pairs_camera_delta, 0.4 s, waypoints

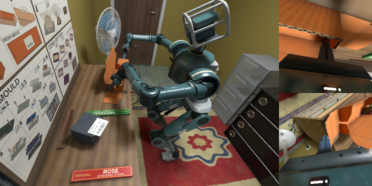R -147 -316 1272, -24 97 -1, 2 0 -100, 0. L -207 -35 958, -64 58 51, -4 64 -77, 2. Base. Camera 634, 11 -76 -64

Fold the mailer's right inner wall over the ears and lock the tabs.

R: position x=-7 y=+10 z=-52 rotation rx=+0.1 ry=-0.2 rz=+9.5 grip=+18 | L: position x=+0 y=+1 z=+3 rotation rx=-0.1 ry=+0.3 rz=+0.0 grip=-2
